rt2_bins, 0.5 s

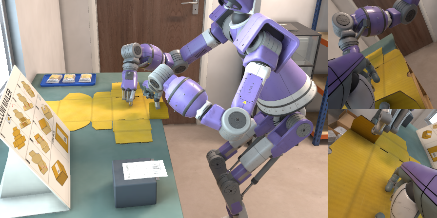R 532 -28 818, 2 -2 -100, 17 98 -2, 28, tips 16 17 106, 16 76 106, 6 44 75, -10 40 66. L 452 90 871, 1 -23 -97, -17 96 -23, 26, tips 17 -19 106, 16 -77 107, 6 -44 74, -10 -40 66. Base. Camera 613 1393 1480, -14 -89 -44, -99 14 2

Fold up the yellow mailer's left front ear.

0 128 128 128 128 128 128 161 128 128 128 128 129 128 128 128 128 128 128 128 128 107 100 128 128 128 179 127 130 129 128 128 128 128 128 128 128 128 128 128 128 128
